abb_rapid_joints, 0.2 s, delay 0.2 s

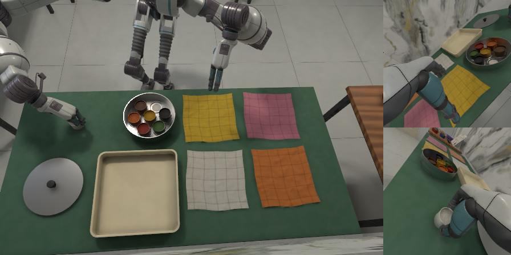R joints 124 46 -91 94 113 -58 -43, 772 -103 844, 0 2 -100, 12 99 2, 31, tips 22 21 153, 22 92 154, 9 54 88. L joints 27 65 50 136 79 -103 26, 478 480 1010, 0 0 -100, -100 0 0, 119, tips 21 13 152, 30 -130 154, 6 -130 154. Torso joints 287. Base. Camera 1148 477 1850, -43 -5 -90, -22 97 5
T_ROB_R: MoveAbsJ [124.4,45.6,-91.4,93.7,113.5,-57.6,-42.9], vmax, fine, tool0;
T_ROB_R: g_MoveTo 31.0;
T_ROB_R: Set_thumb [21.5,21.3,153.0];
T_ROB_R: Set_index [22.2,91.8,154.3];
T_ROB_R: Set_middle [8.9,53.7,88.0];
T_ROB_L: MoveAbsJ [26.8,65.3,49.8,135.6,78.7,-102.7,25.8], vmax, fine, tool0;
T_ROB_L: g_MoveTo 119.0;
T_ROB_L: Set_thumb [21.4,13.5,151.9];
T_ROB_L: Set_index [29.9,-129.6,153.6];
T_ROB_L: Set_middle [5.7,-130.1,154.5];
Set_torso [287.0];
Set_base [0.0,0.0,0.0];

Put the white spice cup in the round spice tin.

T_ROB_R: MoveAbsJ [124.5,45.7,-91.3,93.7,113.5,-57.8,-42.7], vmax, fine, tool0;
T_ROB_R: g_MoveTo 16.4;
T_ROB_R: Set_thumb [22.4,33.8,151.2];
T_ROB_R: Set_index [23.7,79.8,152.4];
T_ROB_R: Set_middle [8.9,53.5,82.6];
